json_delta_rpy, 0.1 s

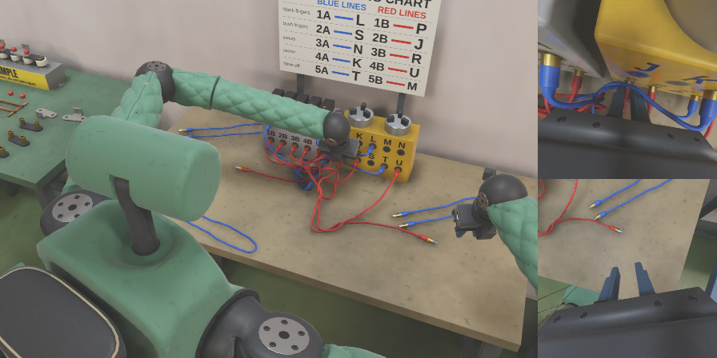R 679 -328 179, 32 27 -91, 64 -76 0, 27. L 875 126 56, 48 13 -87, 25 -97 0, 12. Base. Camera -256 -527 1076, 58 49 -65, 62 -78 -3

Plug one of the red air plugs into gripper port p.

{"left": {"position": {"x": -6.2, "y": -1.4, "z": 0.0}, "grip": 0.00}}
